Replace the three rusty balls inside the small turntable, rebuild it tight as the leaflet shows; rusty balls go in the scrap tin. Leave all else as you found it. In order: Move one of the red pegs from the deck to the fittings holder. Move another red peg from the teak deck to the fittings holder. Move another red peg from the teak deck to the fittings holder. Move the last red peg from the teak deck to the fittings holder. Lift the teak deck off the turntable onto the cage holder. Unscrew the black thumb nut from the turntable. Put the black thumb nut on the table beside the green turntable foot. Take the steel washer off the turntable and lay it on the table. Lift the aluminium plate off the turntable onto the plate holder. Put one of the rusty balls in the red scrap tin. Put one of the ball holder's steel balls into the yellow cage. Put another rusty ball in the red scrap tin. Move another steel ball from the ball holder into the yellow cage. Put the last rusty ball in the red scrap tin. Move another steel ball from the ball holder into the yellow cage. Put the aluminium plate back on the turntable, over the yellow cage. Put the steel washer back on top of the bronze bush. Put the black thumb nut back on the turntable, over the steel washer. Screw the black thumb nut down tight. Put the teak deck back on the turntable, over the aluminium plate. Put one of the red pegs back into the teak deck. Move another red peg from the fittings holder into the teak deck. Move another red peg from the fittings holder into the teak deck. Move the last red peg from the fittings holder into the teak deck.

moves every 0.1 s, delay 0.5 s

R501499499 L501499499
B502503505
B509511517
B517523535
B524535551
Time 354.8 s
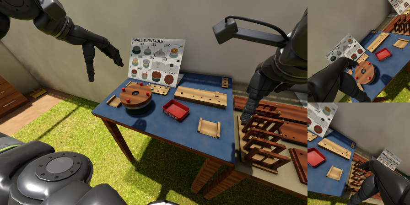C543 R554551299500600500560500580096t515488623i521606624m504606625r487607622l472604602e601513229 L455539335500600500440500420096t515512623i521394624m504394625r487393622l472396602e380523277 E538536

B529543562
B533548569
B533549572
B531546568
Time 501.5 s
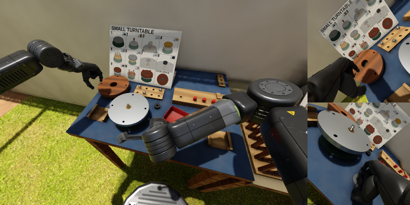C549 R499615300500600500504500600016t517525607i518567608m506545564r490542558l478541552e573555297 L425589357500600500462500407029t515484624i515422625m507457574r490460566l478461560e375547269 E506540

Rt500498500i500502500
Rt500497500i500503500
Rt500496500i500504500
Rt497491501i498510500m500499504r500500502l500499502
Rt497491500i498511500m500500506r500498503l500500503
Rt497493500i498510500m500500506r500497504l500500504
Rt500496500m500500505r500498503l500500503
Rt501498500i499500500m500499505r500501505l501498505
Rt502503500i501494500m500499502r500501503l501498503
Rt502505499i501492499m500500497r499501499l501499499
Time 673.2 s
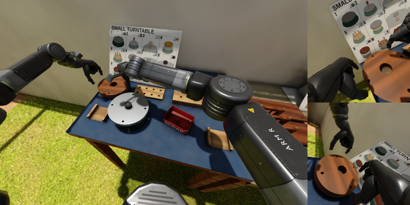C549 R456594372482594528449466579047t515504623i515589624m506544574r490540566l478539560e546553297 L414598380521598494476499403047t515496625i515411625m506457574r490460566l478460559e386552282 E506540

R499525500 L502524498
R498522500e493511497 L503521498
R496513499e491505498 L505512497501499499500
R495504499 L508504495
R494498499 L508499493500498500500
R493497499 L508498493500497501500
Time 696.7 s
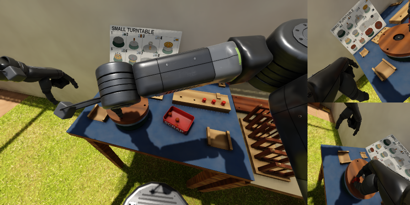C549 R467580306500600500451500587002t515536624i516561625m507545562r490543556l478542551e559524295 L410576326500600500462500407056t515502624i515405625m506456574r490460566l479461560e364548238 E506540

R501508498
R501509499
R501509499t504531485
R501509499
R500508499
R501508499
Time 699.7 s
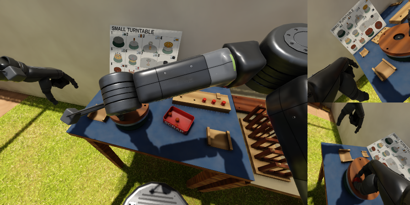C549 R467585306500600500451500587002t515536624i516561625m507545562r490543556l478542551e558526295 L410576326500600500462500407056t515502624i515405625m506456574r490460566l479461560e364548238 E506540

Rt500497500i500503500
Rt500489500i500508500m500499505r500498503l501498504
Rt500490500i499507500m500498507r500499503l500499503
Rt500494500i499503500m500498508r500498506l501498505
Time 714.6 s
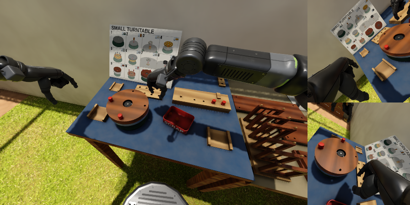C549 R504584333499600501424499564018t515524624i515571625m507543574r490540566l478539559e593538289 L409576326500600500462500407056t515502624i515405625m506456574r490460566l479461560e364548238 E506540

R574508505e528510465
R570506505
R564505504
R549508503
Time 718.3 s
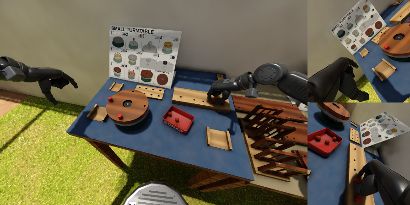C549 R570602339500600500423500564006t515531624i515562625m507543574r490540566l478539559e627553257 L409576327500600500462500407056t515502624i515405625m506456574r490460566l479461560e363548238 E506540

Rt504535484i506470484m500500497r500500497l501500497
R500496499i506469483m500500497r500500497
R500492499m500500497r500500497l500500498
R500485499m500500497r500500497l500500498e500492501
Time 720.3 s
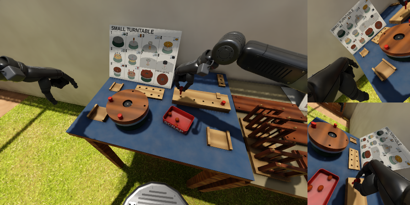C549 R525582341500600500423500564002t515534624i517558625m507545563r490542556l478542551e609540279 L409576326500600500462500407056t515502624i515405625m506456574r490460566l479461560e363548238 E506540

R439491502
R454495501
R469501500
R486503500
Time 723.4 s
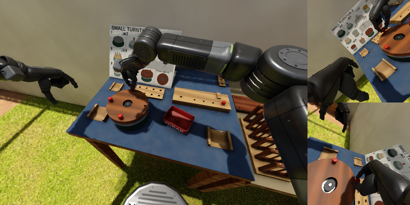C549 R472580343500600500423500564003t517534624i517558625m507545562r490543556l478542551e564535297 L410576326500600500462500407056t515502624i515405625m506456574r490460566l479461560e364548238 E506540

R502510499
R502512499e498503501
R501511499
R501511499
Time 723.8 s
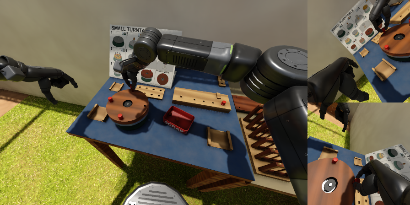C549 R472581343500600500423500564002t517534624i517558625m507545562r490543556l478542551e564535297 L410576326500600500462500407056t515502624i515405625m506456574r490460566l479461560e364548238 E506540

R501513499
hold
hold
R502502499
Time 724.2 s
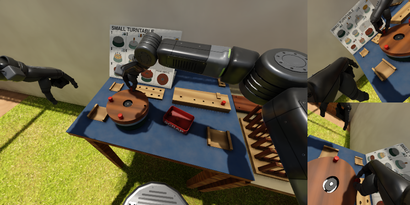C549 R472584343500600500423500564002t516534624i517558625m507545562r490543556l478542551e564537297 L410576326500600500462500407056t515502624i515405625m506456574r490460566l479461560e364548238 E506540

R502500498
R502499498
L501498499
hold
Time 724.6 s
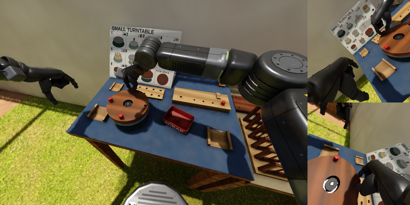C549 R472586344499600500424499564002t516534624i517558625m507545562r490543556l478542551e564538298 L410576327500600500462500407056t515502624i515405625m506456574r490460566l479461560e364548239 E506540

R501500499
hold
hold
hold
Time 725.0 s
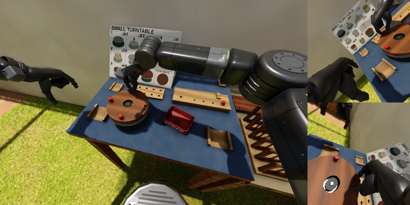C549 R472586343500600500423500564002t516534624i517558625m507545562r490543556l478542551e564537297 L410576326500600500462500407056t515502624i515405625m506456574r490460566l479461560e364548238 E506540

R501498499
R501496498
hold
hold
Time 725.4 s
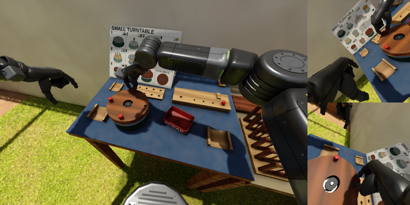C549 R472586343500600500424500564002t516534624i517558625m507545562r490543556l478542551e564537297 L410576326500600500462500407056t515502624i515405625m506456574r490460566l479461560e364548238 E506540

R501496499
hold
hold
hold
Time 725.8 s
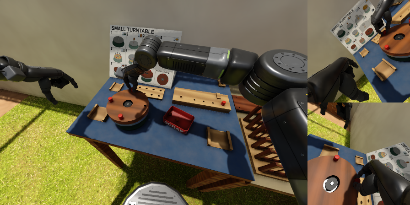C549 R473586343500600500423500564002t516534624i517558625m507545562r490543556l478542551e565537297 L410576326500600500462500407056t515502624i515405625m506456574r490460566l479461560e364548238 E506540

hold
Rt501517494i502483493
Rt501500500i500499500
Rt500499500i500501500
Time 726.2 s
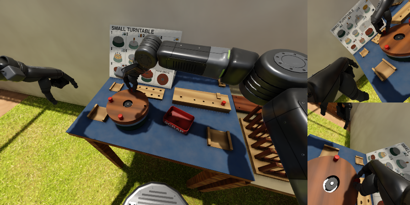C549 R473585343500600500423500564002t516534624i517558625m507545562r490543556l478542551e565537297 L410576326500600500462500407056t515502624i515405625m506456574r490460566l479461560e364548238 E506540

Rt500499500i501501500
Rt500499499i500502499
Rt500498500i500502500
Rt499492500i499509500m500499504r500498503l501499503
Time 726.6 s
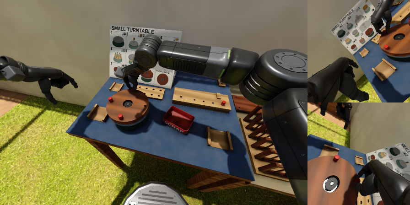C549 R473585343500600500423500564003t516533624i516559625m507545562r490543556l478542551e565537297 L410576326500600500462500407056t515502624i515405625m506456574r490460566l479461560e364548238 E506540

Rr500497504l500499503
Rm500499508r500498506l501498506
Rm499499507l500499504
Rm499500506l500500502
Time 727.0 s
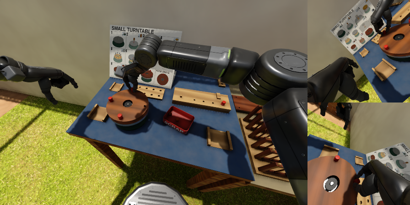C549 R473585343500600500423500564007t516531624i516561625m507545562r490543556l478542551e565537297 L410576326500600500462500407056t515502624i515405625m506456574r490460566l479461560e364548238 E506540

Rm500500502r500500502l500500502
Rm500500502r500500502
Rr500500502
R501492499r500500502l501500501
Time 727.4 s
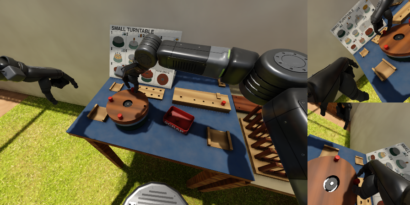C549 R473585343500600500423500564018t515524624i516570625m507544569r490540561l478540556e565537297 L410576326500600500462500407056t515502624i515405625m506456574r490460566l479461560e364548238 E506540

R501481499l501500501
R509475498
R525479497500502500500l500500501
R546490496500504500500e539491491
R563500495500506500500
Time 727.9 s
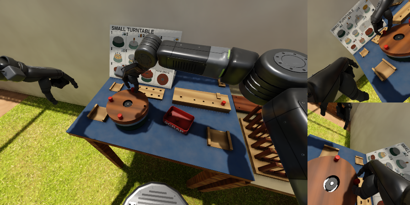C549 R473585343500600500423500564018t515523624i516570625m506543574r490540565l478539558e565537297 L410576326500600500462500407056t515502624i515405625m506456574r490460566l479461560e364548238 E506540

R573507494500507500500
R577510493499507500500
R577511493499507500500e561509471
R577510493499507500500e557507467
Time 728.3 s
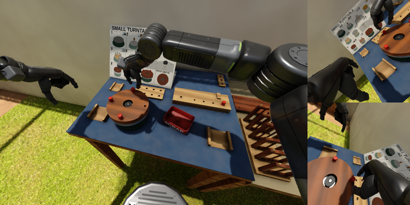C549 R478578343500600500424500565018t515523624i516570625m506543574r490540566l479539559e568534296 L410576326500600500462500407056t515502624i515405625m506456574r490460566l479461560e364548238 E506540

R577510493500507500500e552508464
R578510493500507499500e550511460
R579510494500507499500e545511458
R577510494499507500500e540512457
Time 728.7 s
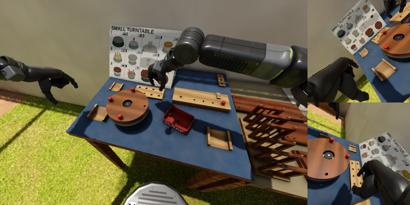C549 R504580341500600500430500572018t515523624i516570625m506543574r490540566l478539560e590535290 L410576326500600500462500407056t515502624i515405625m506456574r490460566l479461560e363548238 E506540

R577510494499507500500e535511456
R577510493500507500500e531511455
R573510494500507499500e525509459
R566510494500507499500e519509465
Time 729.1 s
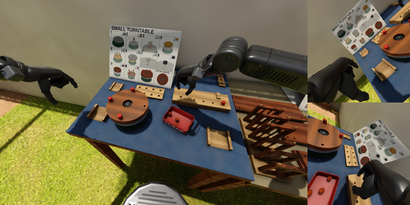C549 R534584339500600501438499578018t515523624i516570625m506543574r490540566l478539560e611538276 L409576326500600500462500407056t515502624i515405625m506456574r490460566l479461560e363548238 E506540

R552510496500505500500e513506473
R535512497500503500500e508506482
R519512498
R508507499
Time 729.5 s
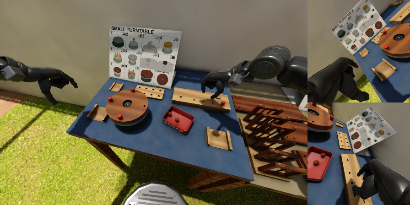C549 R562589338499600500445499584018t515523624i516570625m506543574r490540566l478539560e625542260 L409576326500600500462500407056t515502624i515405625m506456574r490460566l479461560e363548238 E506540

hold
hold
hold
hold
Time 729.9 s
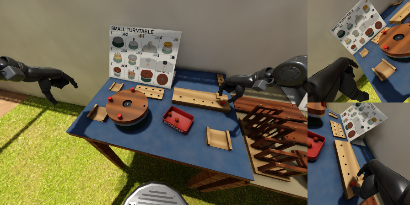C549 R580594337500600500450500587018t515523624i516570625m506543574r490540566l478539560e631545249 L409576327500600500462500407056t515502624i515405625m506456574r490460566l479461560e363548239 E506540

hold
R499499499
hold
R499499499
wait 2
R500507500
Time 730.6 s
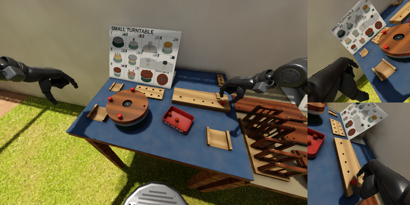C549 R582595337500600500450500587018t515523624i516570625m506543574r490540566l478539560e631546248 L409576327500600500462500407056t515502624i515405625m506456574r490460566l479461560e363548238 E506540

R500514500
R501519500
R501516500
R501510499
R500503499
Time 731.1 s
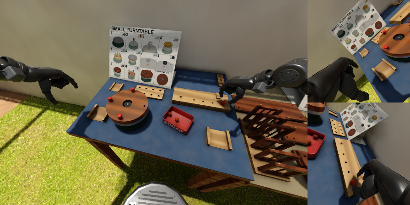C549 R581595337500600500450500587018t515523624i516570625m506543574r490540566l478539560e631546248 L409576327500600500462500407056t515502624i515405625m506456574r490460566l479461560e363548238 E506540

hold
hold
Rt500504500i500496500
hold
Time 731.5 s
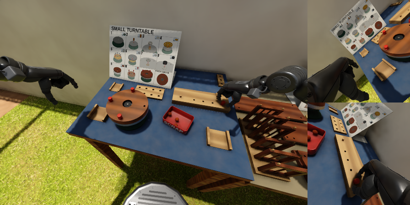C549 R581601337500600500450500587018t515523624i516570625m506543574r490540566l478539560e631548248 L409576327500600500462500407056t515502624i515405625m506456574r490460566l479461560e363548238 E506540

Rt500504500i500496500
Rt500504500i500495500
hold
Rt500503500i500495500
Rt499503500i500495500
Rt499503500i500495500
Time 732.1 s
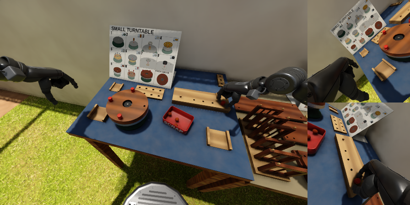C549 R581602337500600500450500587014t515526624i516567625m506543574r490540566l478539560e631549248 L409576327500600500462500407056t515502624i515405625m506456574r490460566l479461560e363548238 E506540

Rt499504500i500495500
Rt501506499i501493498
Rt502517494i503483493m500500497r500500498l501500498
Rt503527488i505473486r500500497
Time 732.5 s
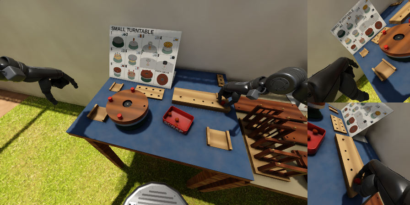C549 R581602337500600500450500587008t516530624i516563626m506543574r490540566l478539560e631549248 L409576327500600500462500407056t515502624i515405625m506456574r490460566l479461560e363548238 E506540

R500498499t504530486i506472485m500500497l501500497
R500494499t504531486i506471485m500500497r500500497
R500489499i505470485m500500497r500500497l501500498
R501484499t504531486i506470484m500500497l500500498
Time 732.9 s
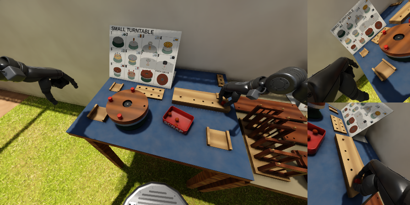C549 R581602337500600500450500587005t515532625i516559626m506543574r490540566l478539560e631549248 L409576327500600500462500407056t515502624i515405625m506456574r490460566l479461560e363548238 E506540

R500478499t505532485i507469483m500500497r500500497l500500498
R500472499i506468482m500500497l500500498
R489471498m500500497r500501497l500501498
R471475495m500500497l500501498
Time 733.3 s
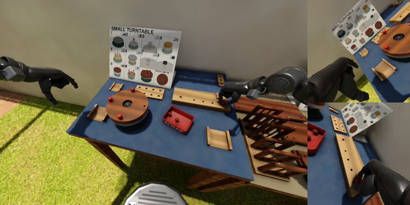C549 R581601337500600500450500587002t515533624i516557625m506544570r490540563l479539557e631548248 L409576327500600500462500407056t515502624i515405625m506456574r490460566l479461560e363548238 E506540

R451482492e492487517
R437486490m500501498r500501498l500501498
R430487489
R427487488
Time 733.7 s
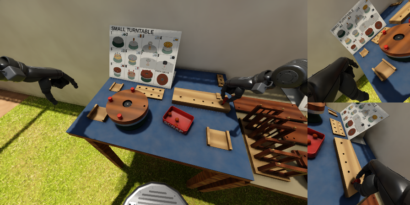C549 R581594337500600500450500587002t515534624i516558625m506544567r490540559l479539554e631547248 L409576327500600500462500407056t515502624i515405625m506456574r490460566l479461560e363548238 E506540

R428488488r500502499l500501500e472484539
R428488487e466481541
R427487487
R428488487
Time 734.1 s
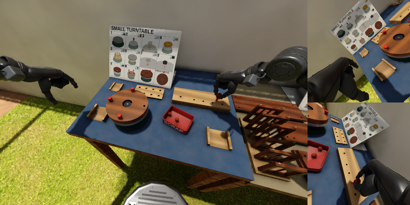C549 R566586335500600500450500587002t515534624i516558625m506544564r490541557l478541552e628542254 L409576326500600500462500407056t515502624i515405625m506456574r490460566l479461560e363548238 E506540

R429488488
R429488488500501501500e445483537
R432488488e442482532
R436488489e444483526
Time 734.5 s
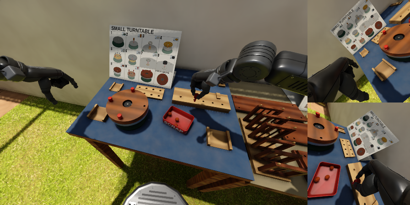C549 R539582330500600500450500587002t515534624i516558625m506545563r490543556l478542551e618537268 L409576326500600500462500407056t515502624i515405625m506456574r490460566l479461560e363548238 E506540

R448493491e452488519
R462499493
R479502496t506532485i506468483
R491502497
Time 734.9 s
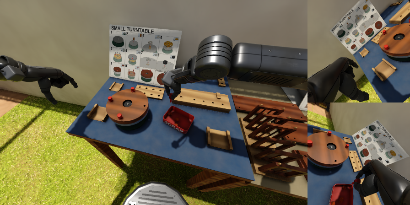C549 R511578325500600500451500587002t515534624i516558625m506545563r490543555l478542551e600531283 L409576326500600500462500407056t515502624i515405625m506456574r490460566l479461560e363548238 E506540

hold
hold
hold
hold
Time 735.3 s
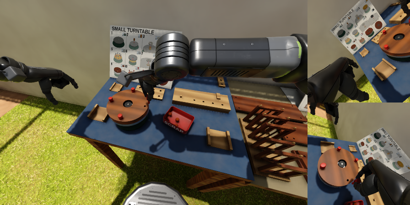C549 R491576322500600500451500587002t515534624i516558625m506545563r490543555l478542551e582526291 L410576327500600500462500407056t515502624i515405625m506456574r490460566l479461560e364548238 E506540

hold
hold
R502499499
hold
R502499499
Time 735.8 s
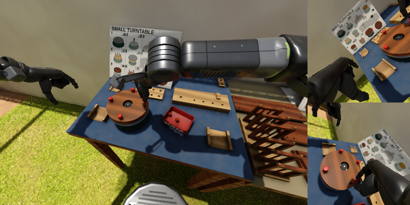C549 R488577322500600500451500587002t515534624i516558625m506545563r490543555l478542551e580526292 L410576327500600500462500407056t515502624i515405625m506456574r490460566l479461560e364548238 E506540

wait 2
R499502499
R498505500
R499506500
R500504500
R501503499
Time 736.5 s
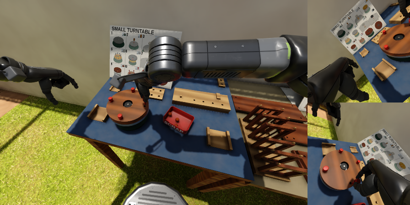C549 R488577322500600500451500587002t515534624i516558625m506545563r490543555l478542551e580526292 L410576327500600500462500407056t515502624i515405625m506456574r490460566l479461560e364548238 E506540

R501504498
R501504498
R501504499
hold
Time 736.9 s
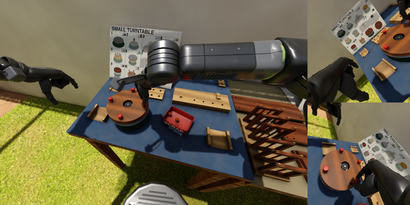C549 R488579322500600500451500587002t515534624i516558625m506545563r490543555l478542551e580527292 L410576327500600500462500407056t515502624i515405625m506456574r490460566l479461560e364548238 E506540

hold
hold
R501503499
R501507499
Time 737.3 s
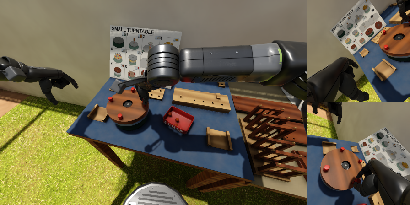C549 R488580322500600500451500587002t515534624i516558625m506545563r490543555l478542551e580528292 L410576327500600500462500407056t515502624i515405625m506456574r490460566l479461560e364548238 E506540

R501510499
R501510498
R501512499
R501511499
R502512499
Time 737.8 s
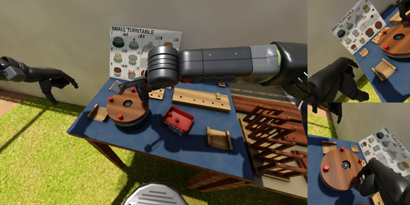C549 R488581322500600500451500587002t515534624i516558625m506545563r490543555l478542551e580529293 L410576327500600500462500407056t515502624i515405625m506456574r490460566l479461560e364548238 E506540

R502513498
hold
hold
R502503499t507532485
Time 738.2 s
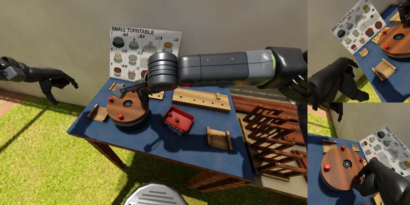C549 R487584322499600500451499587002t515534624i516558625m506545563r490543555l478542551e579531293 L410576327500600500462500407056t515502624i515405625m506456574r490460566l479461560e364548239 E506540

R502500499
R502500499
hold
hold
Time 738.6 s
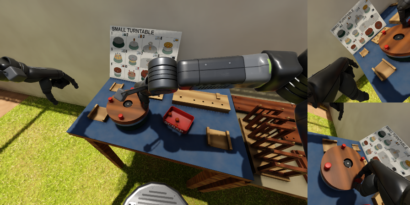C549 R487586322499600501451499587002t515534623i516558625m506545563r490543555l478542551e579532294 L410576327500600500462500407056t515502624i515405625m506456574r490460566l479461560e364548239 E506540

hold
R501498499
R501496499
hold
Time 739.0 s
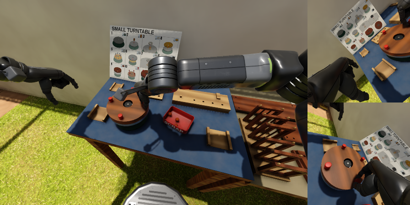C549 R487586322500600500451500587002t516534624i516558625m506545563r490543555l478542551e580532294 L410576327500600500462500407056t515502624i515405625m506456574r490460566l479461560e364548239 E506540

hold
hold
Rt502517494i503483493
Rt499500500i500499500
